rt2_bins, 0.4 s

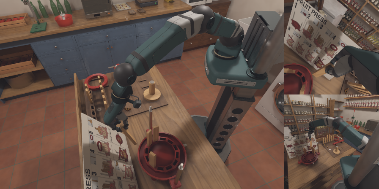R 504 558 227, -31 -3 -95, 81 51 -28, 1, tips 15 34 125, 16 57 126, 7 44 64. Base. Camera 330 876 774, 18 -68 -71, -98 -21 -5

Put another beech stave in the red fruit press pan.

0 93 157 105 122 139 128 255 128 128 128 128 128 128 128 128 128 128 128 128
